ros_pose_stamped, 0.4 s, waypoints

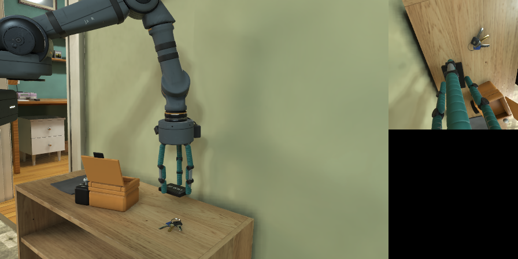R 574 103 67, 6 4 -100, -39 -92 -6, 66. Camera 384 -649 351, 30 94 -14, 96 -29 4
pose: {position: {x: 0.5743, y: 0.1032, z: 0.0673}, orientation: {x: -0.979, y: 0.201, z: -0.027, w: 0.025}}
gripper: {position: 0.0655}

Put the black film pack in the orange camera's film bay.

pose: {position: {x: 0.4783, y: 0.1326, z: 0.1247}, orientation: {x: -0.995, y: 0.103, z: -0.014, w: 0.008}}
gripper: {position: 0.0599}
